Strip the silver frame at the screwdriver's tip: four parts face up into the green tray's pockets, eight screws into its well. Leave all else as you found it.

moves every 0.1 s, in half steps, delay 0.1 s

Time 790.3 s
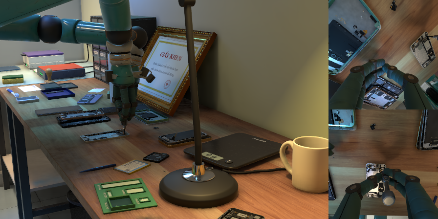C514 R468583558500600500553500415003t500491645i512509646m488513645e464487494 L466587595481595477467472410000t500506645i512496646m488497646e405526629

hold
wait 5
R500498500
R498494500
R500494500t500518491i500491497m500480491
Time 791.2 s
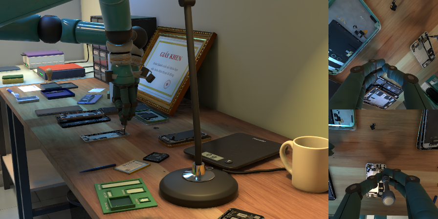C514 R468583558500600500553500415003t500490645i512509646m488513645e464486494 L466587595481595477466472410000t500506645i512496646m488497646e405526629

R500496500t500514493i500495498m500483492
hold
R498500500
hold
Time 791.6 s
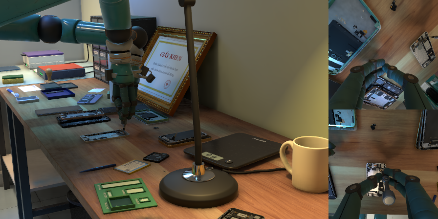C514 R467582558500600500553500415004t500490645i512509646m488513645e464486493 L466587595481595477466472410000t500506645i512496646m488497646e405526629

R500502500
R500504500
R500506500
R500504500
R500504500
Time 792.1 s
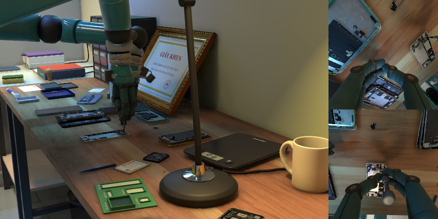C514 R467583558500600500553500415004t500490645i512509646m488513645e464486494 L466587595481595477467472410000t500506645i512496646m488497646e405526629

hold
Rt500516492i500493497
Rt500518491i500491496m500481491
Rt500520489i500490495m500479490
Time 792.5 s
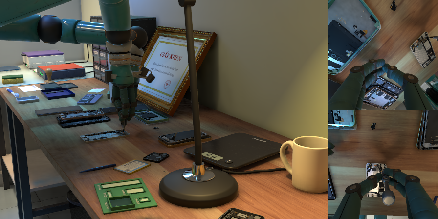C514 R467583558500600500553500415004t500490645i512509646m488513645e464487494 L466587595481595477467472410000t500506645i512496646m488497646e405526629

Rt500521489i500489496
hold
hold
hold
